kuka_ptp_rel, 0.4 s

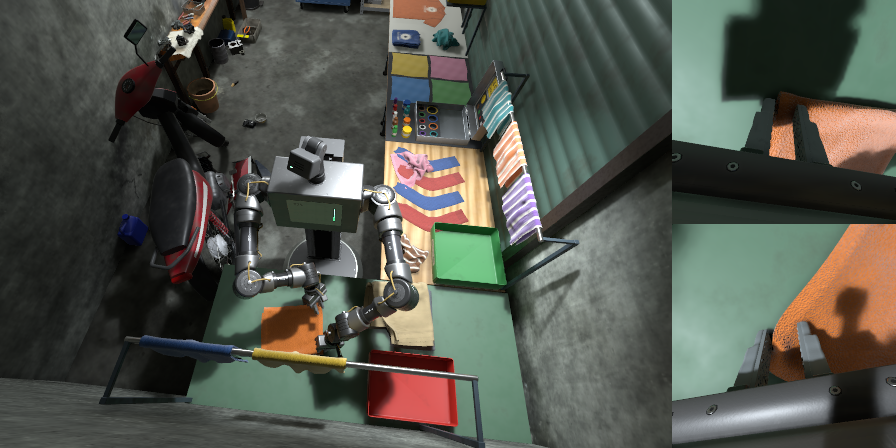R joints 81 -3 -112 112 -70 -45 -37, 419 42 820, 42 24 -88, 82 -53 24, 28. L joints 91 16 -124 87 -36 -3 -4, 590 75 819, 21 -31 -93, 20 -92 35, 21. Torso joints 733. Base. Camera 770 122 2278, -48 -3 -88, -9 100 2

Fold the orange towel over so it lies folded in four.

R: PTP_REL {A1 3.80, A2 -10.17, A3 -9.19, A4 -1.22, A5 -6.72, A6 -2.20, A7 14.37}
R: GRIP(16.2)
L: PTP_REL {A1 -2.76, A2 4.73, A3 1.25, A4 1.53, A5 7.83, A6 -0.60, A7 -4.07}
L: GRIP(11.5)
SET_torso({t1 -1.1})
